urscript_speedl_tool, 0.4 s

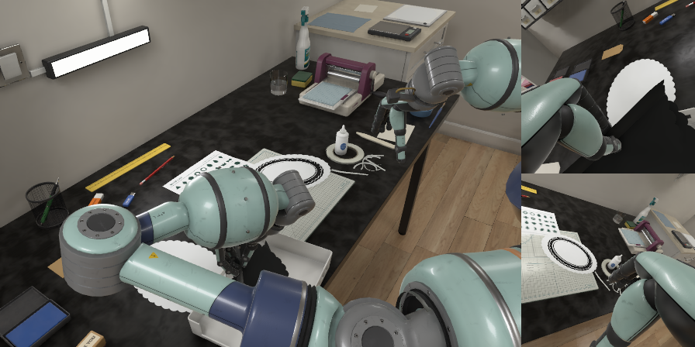R 262 473 762, 0 100 0, -18 0 98, 96, tips 15 -12 123, 21 106 124, 4 106 125, -13 107 122. L -53 646 592, -1 100 1, 99 1 -11, 0, tips 17 -37 125, 17 -49 125, 4 -47 126, -13 -47 122. Camera 773, -1 59 81, 100 1 0

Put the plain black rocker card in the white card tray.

speedl(in_tool([0.000, 0.000, 0.000, 0.00, 0.00, 0.00]), a=5) # right
rq_move(0) # right
set_thumb([0.000, 0.000, 0.000]) # right
set_index([0.000, 0.000, 0.000]) # right
set_middle([0.000, 0.000, 0.000]) # right
set_ring([0.000, 0.000, 0.000]) # right
speedl(in_tool([0.001, 0.000, 0.142, 0.00, 0.00, 0.00]), a=5) # left
rq_move(255) # left
set_thumb([0.000, 0.000, 0.000]) # left
set_index([0.000, 0.000, 0.000]) # left
set_middle([0.000, 0.000, 0.000]) # left
set_ring([0.000, 0.000, 0.000]) # left
